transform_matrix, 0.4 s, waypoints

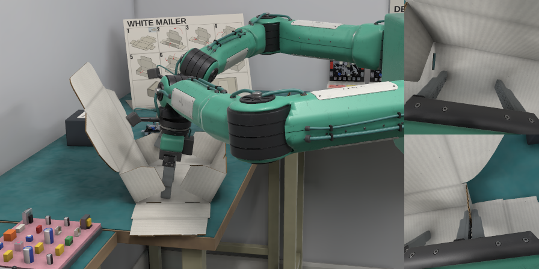R 666 -192 62, 48 -1 -88, -2 -100 0, 3. L 639 -20 16, 14 0 -99, -2 -100 0, 95. Base. Camera 549 1372 524, 1 -96 -27, -100 0 -2
right matrix: 0.879 -0.018 0.477 0.666 -0.015 -1.000 -0.010 -0.192 0.477 0.001 -0.879 0.062; gripper: 0.003
left matrix: 0.989 -0.021 0.145 0.639 -0.021 -1.000 -0.002 -0.020 0.145 -0.001 -0.989 0.016; gripper: 0.095
base: 0.000 0.000 0.000

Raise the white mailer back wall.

right matrix: 0.909 -0.012 0.417 0.641 -0.008 -1.000 -0.011 -0.191 0.418 0.006 -0.909 0.029; gripper: 0.000
left matrix: 0.989 -0.037 0.143 0.611 -0.036 -0.999 -0.010 -0.004 0.144 0.005 -0.990 0.096; gripper: 0.101
